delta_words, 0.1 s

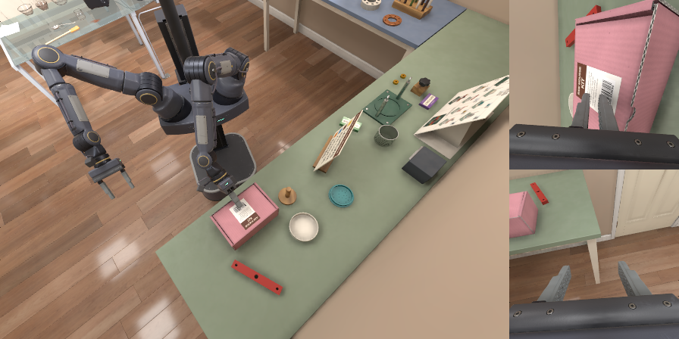R -572 849 367, 41 64 -65, -84 0 -54, 71. L -113 915 326, 51 59 -63, -37 81 45, 12. Base. Camera 1028, -5 88 47, 100 5 0

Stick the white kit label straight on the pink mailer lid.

R right 0 L right 15 up 1 near 18 tipaway 0 B500500500
